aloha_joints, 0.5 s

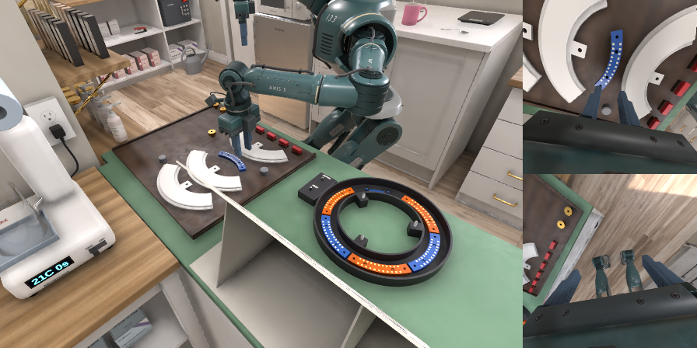R joints 119 18 -92 90 -62 97 -107, 416 -28 233, 0 0 -100, 0 -100 0, 110. L joints 93 76 -89 95 91 -94 -25, 432 447 69, 0 0 -100, -69 -72 0, 30. Torso joints 304. Base. Camera 380 1133 559, 1 -76 -65, -100 4 -5
[1.624, 1.332, -1.545, 1.660, 1.593, -1.646, -0.437, 0.27, 2.085, 0.319, -1.610, 1.574, -1.081, 1.689, -1.866, 1.00, 0.304, 0.000, 0.000, 0.000]

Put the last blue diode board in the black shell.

[1.585, 1.226, -1.544, 1.596, 1.586, -1.601, -0.506, 0.27, 2.086, 0.319, -1.609, 1.574, -1.080, 1.689, -1.866, 1.00, 0.304, 0.000, 0.000, 0.000]
